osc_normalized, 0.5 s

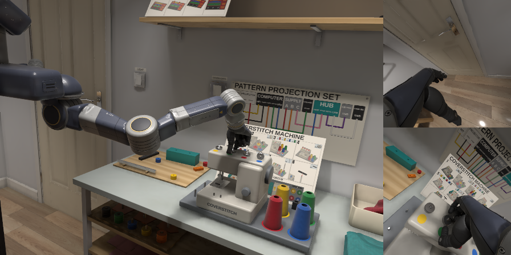R 378 -720 222, 0 1 -100, 99 -14 -1, 22, tips 16 21 106, 17 73 108, 7 43 74, -10 40 66, -22 39 60. L 488 270 251, 0 0 -100, -86 -50 0, 96, tips 15 12 123, 21 -106 124, 4 -106 125, -13 -107 122, -28 -104 102. Base. Camera -645 -904 579, 91 32 -25, 34 -94 6

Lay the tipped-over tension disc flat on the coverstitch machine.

[-0.001, 0.099, 0.186, 0.004, 0.002, 0.165, 0.55, 0.000, 0.000, 0.000, 0.000, 0.000, 0.000, 0.000, 0.000, 0.000, 0.000, 0.000, 0.000, 0.000, 0.000, 0.000, 0.000, 0.000, 0.000, 0.000, 0.000, 0.000, -1.00, 0.000, 0.000, 0.000, 0.000, 0.000, 0.000, 0.000, 0.000, 0.000, 0.000, 0.000, 0.000, 0.000, 0.000, 0.000, 0.000, 0.000, 0.000]
